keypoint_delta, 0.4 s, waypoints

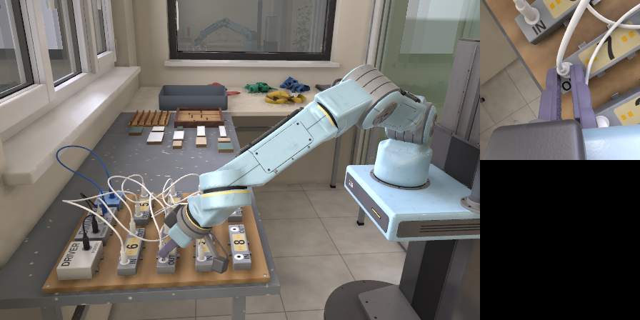R -136 441 620, -61 78 17, 31 3 95, 10. Camera 500, 1 37 93, 100 -2 0

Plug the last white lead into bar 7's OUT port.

R500519500503500510497499491
